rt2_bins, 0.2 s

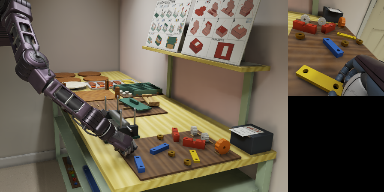R 265 -603 15, 36 25 -90, 57 -82 0, 10, tips 15 23 91, 15 54 92, 5 37 58, -9 34 52, -17 33 47. Base. Camera -346 -1313 486, 68 69 -26, 72 -69 3

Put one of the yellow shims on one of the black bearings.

0 128 127 154 133 122 126 255 128 122 131 127 133 132 128 128 127 128 128 127 128 128 127 128 128 128
